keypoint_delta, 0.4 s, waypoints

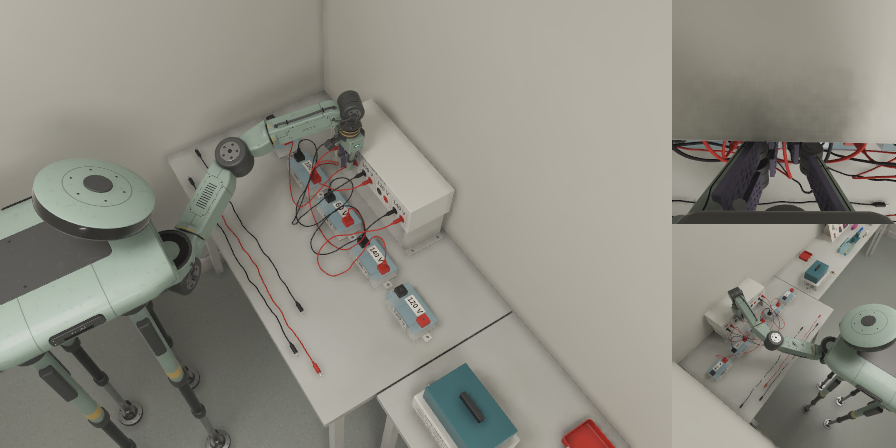R 34 1497 1272, -2 100 -1, 53 0 -85, 10. Base. Camera 1669, 0 82 57, 100 0 0

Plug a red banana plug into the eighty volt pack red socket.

R508501505510500493499500511 B500500500
